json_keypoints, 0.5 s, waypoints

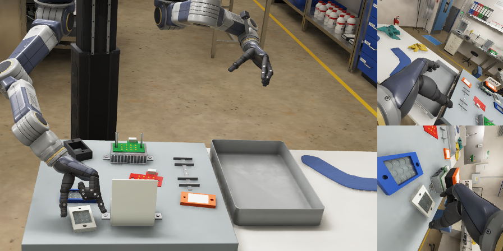R 720 -317 46, 59 -9 -80, 15 99 0, 56, tips 16 -2 125, 15 93 127, 6 43 75, -10 40 66, -21 39 59. L 435 323 244, 43 -75 -50, -87 -50 0, 96, tips 15 12 123, 21 -106 124, 4 -106 125, -13 -107 122, -28 -104 102. Base. Camera 1785 -678 815, -78 46 -42, 47 88 10
{"right": {"points": [648.9, -305.8, 142.0, 713.9, -354.3, 45.8, 725.3, -279.5, 45.5], "thumb": [15.5, -2.2, 124.8], "index": [15.5, 93.4, 127.1], "middle": [6.1, 43.4, 74.6], "ring": [-9.7, 39.8, 65.6], "little": [-21.0, 39.4, 59.2]}, "left": {"points": [383.1, 412.4, 304.1, 384.9, 293.7, 243.6, 485.3, 351.7, 243.9], "thumb": [15.1, 12.0, 123.1], "index": [21.1, -105.7, 124.2], "middle": [4.0, -106.2, 125.3], "ring": [-12.5, -106.9, 121.5], "little": [-28.1, -104.4, 102.2]}, "base": [0.0, 0.0, 0.000]}

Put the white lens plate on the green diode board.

{"right": {"points": [648.7, -306.6, 128.2, 713.9, -352.0, 31.9, 724.7, -284.3, 31.7], "thumb": [14.7, 8.4, 124.3], "index": [14.9, 94.7, 126.6], "middle": [6.1, 43.4, 73.2], "ring": [-9.8, 39.8, 65.4], "little": [-20.7, 39.4, 59.2]}, "left": {"points": [383.0, 412.4, 304.0, 384.8, 293.7, 243.4, 485.2, 351.7, 243.8], "thumb": [15.0, 11.9, 123.1], "index": [21.1, -105.6, 124.2], "middle": [3.9, -106.2, 125.3]}, "base": [-0.2, 0.1, 0.000]}
